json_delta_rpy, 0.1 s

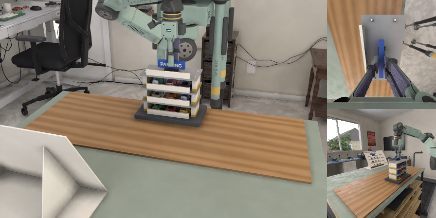R 539 35 227, 0 0 -100, -100 0 0, 11. Base. Camera 1725 356 646, -86 -26 -45, -28 96 -1

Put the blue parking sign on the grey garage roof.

{"arm": {"grip": 0.18}}
